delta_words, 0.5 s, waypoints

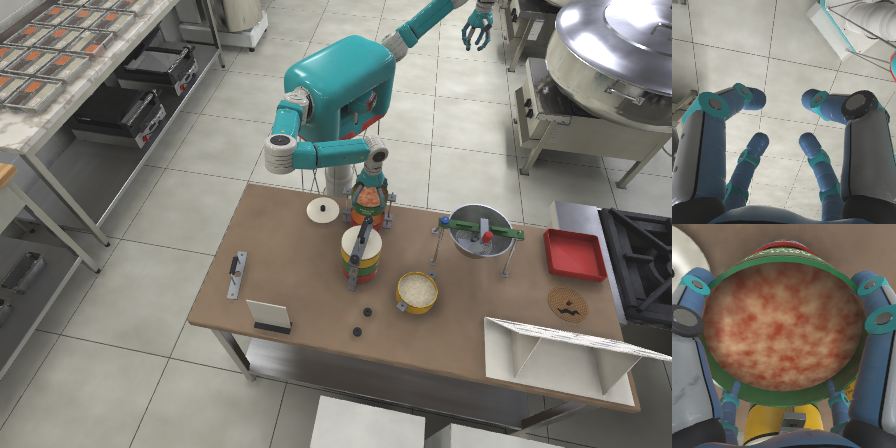R 123 1029 873, 0 100 -1, 57 -1 -82, 124, tips 0 -70 123, 68 0 123, 0 67 123, -68 0 123. L 511 753 1367, 0 100 0, -71 0 -70, 42, tips 0 28 123, 28 0 123, 0 -28 123, -28 0 123. Base. Camera 1201, 0 81 59, 100 0 0

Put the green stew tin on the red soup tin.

R right 1 down 52 tipaway 0 close 15t500515504i460504501m500461501r537504503 L right 0t500500500i499500500m500501500r501500500 B500500500
